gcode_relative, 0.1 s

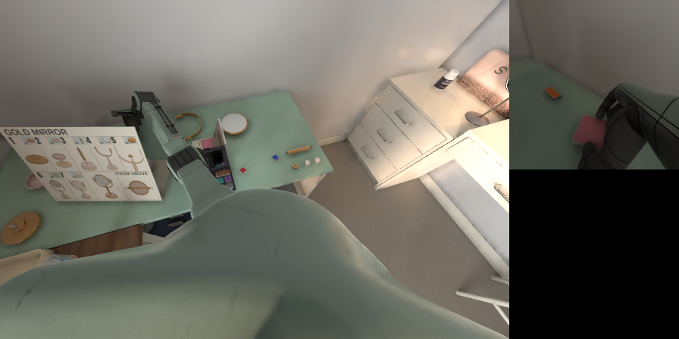R 545 677 29, -37 33 -87, 67 74 0, 31, tips 22 22 132, 21 90 133, 8 54 79, -13 51 70. Base. Camera 94 10 664, 47 7 -88, 15 -99 0

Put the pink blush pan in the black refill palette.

G91 G1 X0.9 Y-8.9 Z5.3 A0.0 B0.0 C0.0 S15.9
